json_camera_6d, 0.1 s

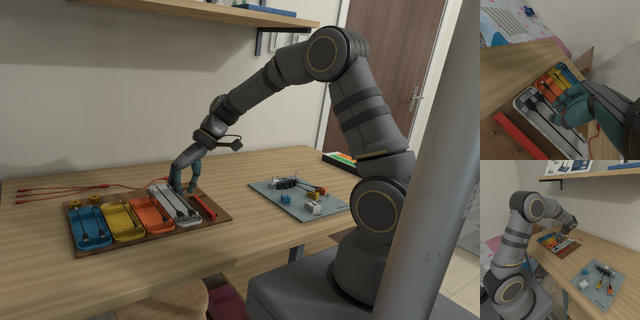R -132 72 778, -8 94 34, -83 12 -55, 10, tips 12 28 104, 20 51 105, 6 51 105. Base. Camera 409, 9 -94 -33
{"arm": {"position": [-0.132, 0.072, 0.778], "rotation": [0.553, 0.329, -0.766, -0.829, 0.124, -0.545], "gripper": 0.010, "thumb": [0.012, 0.028, 0.104], "index": [0.020, 0.051, 0.105], "middle": [0.006, 0.051, 0.105]}, "base": [0.000, 0.000, 0.000]}

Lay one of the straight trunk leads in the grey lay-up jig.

{"arm": {"position": [-0.156, 0.082, 0.768], "rotation": [0.542, 0.328, -0.774, -0.836, 0.115, -0.537], "gripper": 0.010, "thumb": [0.012, 0.028, 0.104], "index": [0.020, 0.050, 0.105], "middle": [0.006, 0.051, 0.105]}, "base": [0.000, 0.000, 0.000]}
